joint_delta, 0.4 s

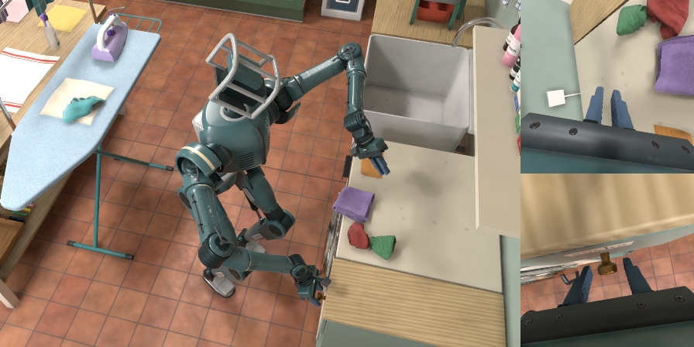R joints 92 40 -123 91 -108 36 38, 558 -188 761, 39 19 -90, 44 -90 0, 50. L joints 130 57 -123 123 64 -57 -19, 524 224 1041, 74 -7 -66, -66 5 -75, 14. Torso joints 334. Base. Camera 872 -925 2458, -38 48 -79, 78 62 0

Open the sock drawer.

R500500500500498500501460 B500500500
